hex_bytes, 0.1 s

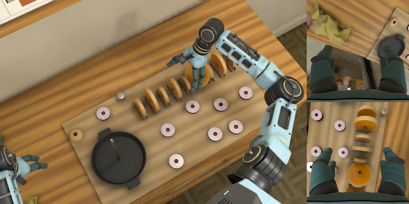R 94 1238 628, -35 90 -26, -62 -2 78, 112, tips 19 -66 131, 19 66 131, -19 66 131, -19 -66 131. L -400 1115 223, 0 100 0, 62 0 78, 112, tips 19 66 131, 19 -66 131, -19 -66 131, -19 66 131. Base. Camera 1408, -2 92 39, 100 2 0

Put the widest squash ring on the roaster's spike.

74181B80080F7CD7F30008008008008008008008008008008008008008018047FF800800800000800800800800800800800800800800800800800800800
